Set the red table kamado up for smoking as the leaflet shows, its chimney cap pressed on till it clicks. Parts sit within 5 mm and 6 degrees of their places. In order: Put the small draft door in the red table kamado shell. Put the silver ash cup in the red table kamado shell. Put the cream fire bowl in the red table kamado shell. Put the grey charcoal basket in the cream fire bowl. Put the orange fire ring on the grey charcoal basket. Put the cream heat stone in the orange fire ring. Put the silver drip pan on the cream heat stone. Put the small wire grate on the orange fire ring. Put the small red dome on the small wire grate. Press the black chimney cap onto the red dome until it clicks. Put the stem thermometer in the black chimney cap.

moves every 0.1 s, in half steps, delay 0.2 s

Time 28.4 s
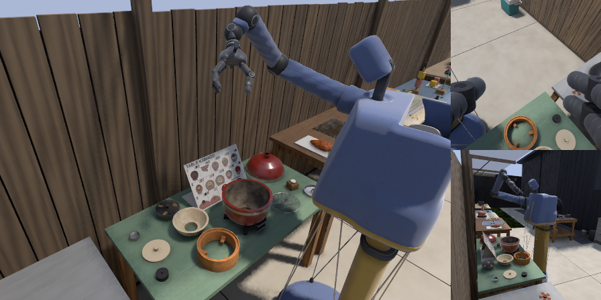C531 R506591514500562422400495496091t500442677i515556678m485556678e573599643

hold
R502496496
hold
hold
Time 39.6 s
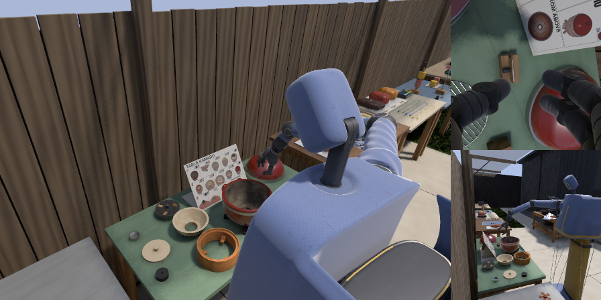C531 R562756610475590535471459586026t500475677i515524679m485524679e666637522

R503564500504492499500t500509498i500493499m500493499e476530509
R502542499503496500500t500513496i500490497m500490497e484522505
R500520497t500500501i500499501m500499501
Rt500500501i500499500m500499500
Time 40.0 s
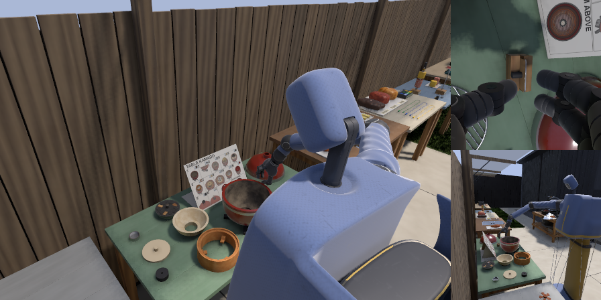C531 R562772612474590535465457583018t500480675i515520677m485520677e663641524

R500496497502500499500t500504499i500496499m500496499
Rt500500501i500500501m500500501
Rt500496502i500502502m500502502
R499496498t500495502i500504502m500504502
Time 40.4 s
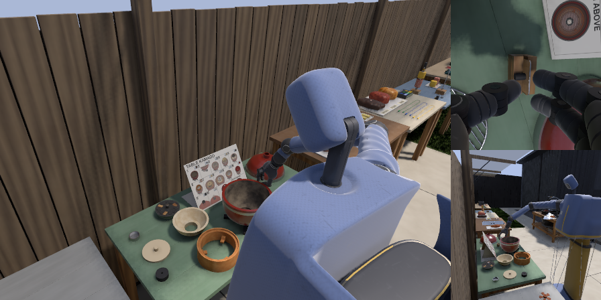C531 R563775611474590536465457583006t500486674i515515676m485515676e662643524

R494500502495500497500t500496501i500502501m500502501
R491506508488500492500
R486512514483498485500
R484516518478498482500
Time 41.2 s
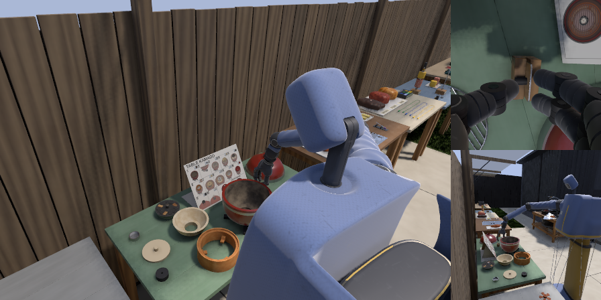C531 R559781617487598517459480589014t500481676i515518678m485518678e635645534

R492522506490500490500
R497528500496500495500
R502526496e463524502
R499516496e472512500
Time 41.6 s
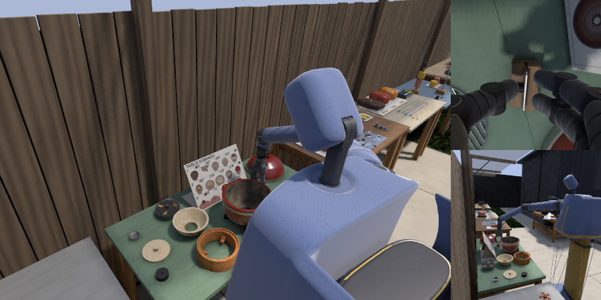C531 R557787619497600505457494590014t500481676i515518678m485518678e618650536

R499504498e480514501
Re484512500
hold
hold
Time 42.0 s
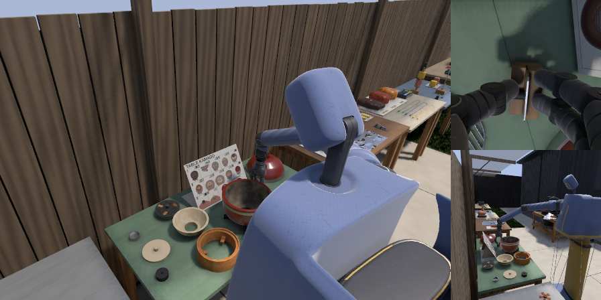C531 R556790619497600505457495590014t500481676i515517678m485517678e616650537

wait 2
Rt500505500i500495500m500495500
hold
Ri500495500m500495500
Rt500505500i500495500m500495500
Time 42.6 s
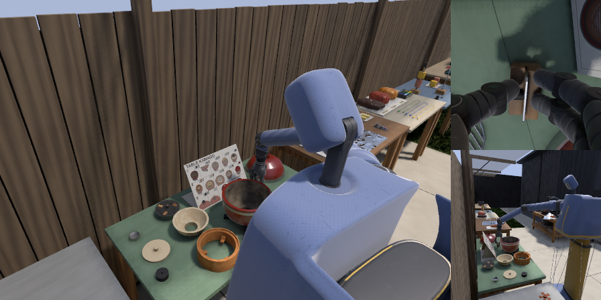C531 R556790619497600505457495590008t500484676i515515678m485515678e616650537

Rt500505500i500495500m500495500
Ri500495500m500495500
Rt500501500i500499500m500499500
Rt500506496i500494497m500495497
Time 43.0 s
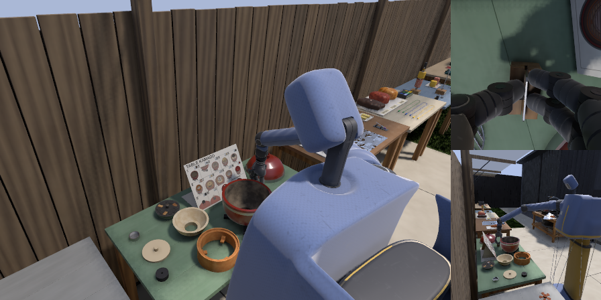C531 R556790619497600505457494590000t500488677i515511679m485511679e616650537

Rt500514493i500489495m500490495
Rt500518490i500485493m500486493
R502490496t500517492
R502478496
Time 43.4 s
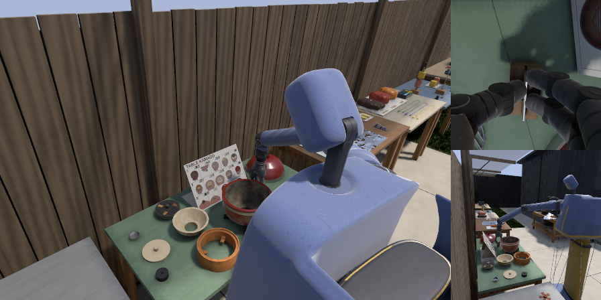C531 R556790619497600505457495590000t500490676i515510678m485509677e616650537

R500464497i500487494
R499458496
R499458496
R499460498
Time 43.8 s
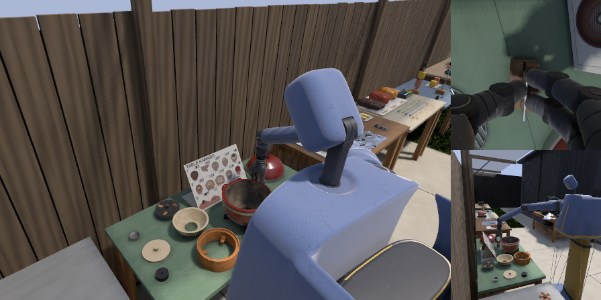C531 R557784619498600505457495590000t500490675i515509677m485509677e618647537

R499470496
hold
R499494498
hold
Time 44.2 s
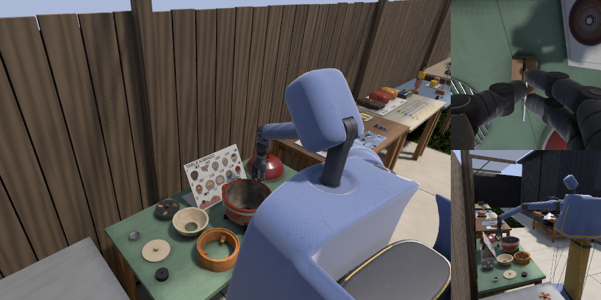C531 R557779619498600505457495590000t500490675i515509677m485509677e620644537

hold
R499474496
R501448494500498500500
R504426489503488497500e517462502
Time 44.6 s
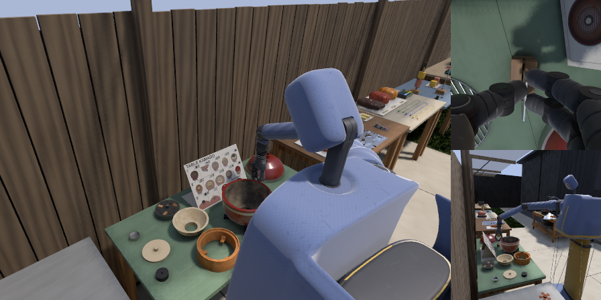C531 R557777619498600505457495590000t500490675i515509677m485509677e621643537

R509416482506474495500e529444497
R513414471509458492500
R520422458511446488500
R528438443511440486500
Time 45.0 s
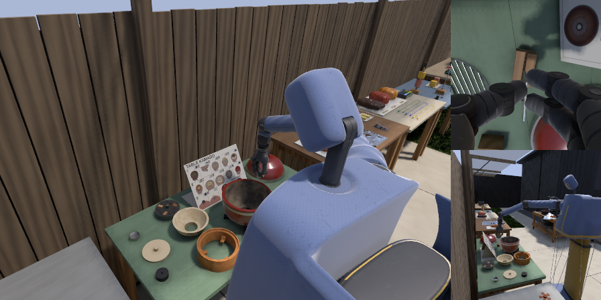C531 R558761616499600510441492580000t500490675i515509677m485509677e630631536

R535452435512440483500
R539468427510440481500e559468480
R540480423508442481500e552472481
R542490422506442479500e549482481
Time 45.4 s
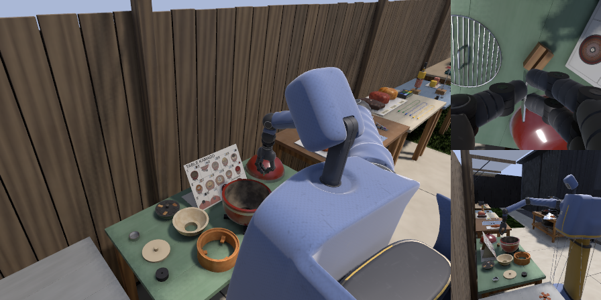C531 R566750603505598520411495544000t500490675i515509677m485509677e646621532

R542496422507442477500e546490480
R542498422507442477500e542492481
R542500419505442475500e543500480
R542500419506444472500e548524479
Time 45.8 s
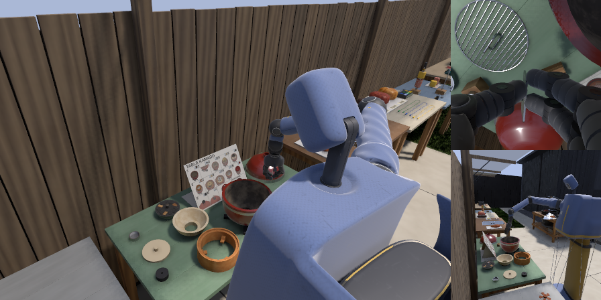C531 R574749588509595529401508507000t500490675i515509677m485509677e655618528

R544502421506446472500
R542508422504446471500
R540516423503446469500
R537528428503446466500
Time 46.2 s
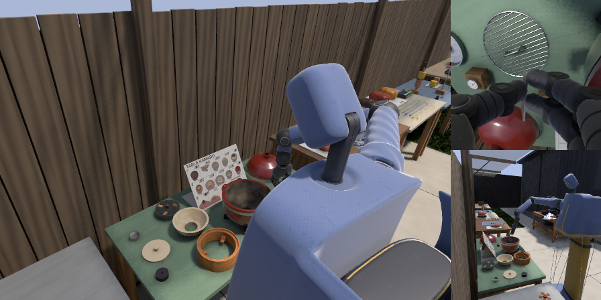C531 R585750571514591538410528466000t500490675i515509677m485509677e666620523

R534544434502448465500e493520504
R527558444502448465500e475522513
R521570457501452466500e464528519
R516584469501464473500e460542520
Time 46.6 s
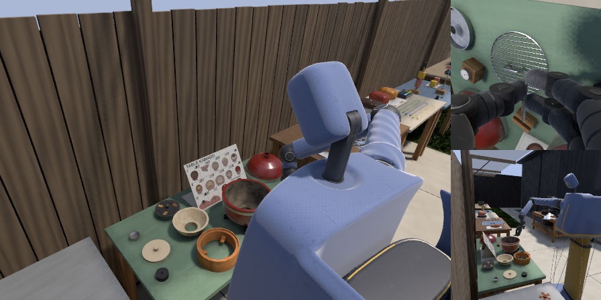C531 R593760556520585549446551433000t500490675i515509677m485509677e666624523

R509590480500478482500
R505596488500490490500
R501592494
R499576496
